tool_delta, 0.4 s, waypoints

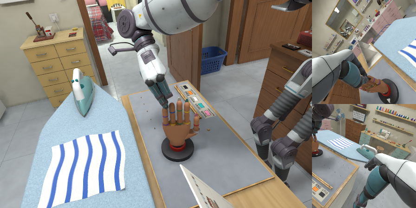R -26 305 1045, 12 97 -23, -89 0 -45, 119, tips 21 -14 152, 30 130 154, 6 130 154. L -6 348 475, 31 95 -9, -21 16 96, 0, tips 22 -48 153, 25 -64 155, 9 -56 78. Camera 573, -6 60 80, 100 10 0

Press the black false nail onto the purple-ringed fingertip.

R500500500499500501500t500500500i500500500m500500500 L500500500500500500501t500502500i500498500m500501501
